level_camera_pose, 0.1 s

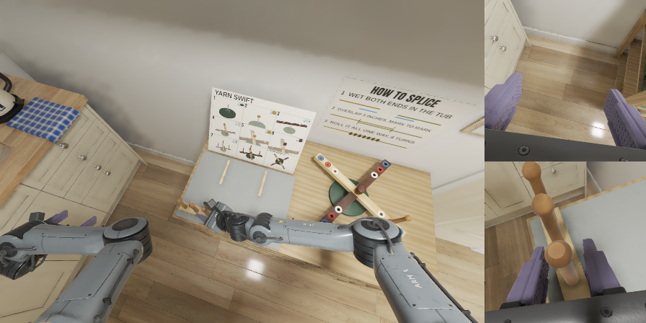R -150 807 169, -68 62 38, 49 0 87, 41. L -593 761 132, 3 74 67, 97 13 -18, 94. Camera 888, 0 90 43, 100 0 0
R463702292432562538549500587041 L352690283503574567597513482094

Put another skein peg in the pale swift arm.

R462702292432562538549500587001
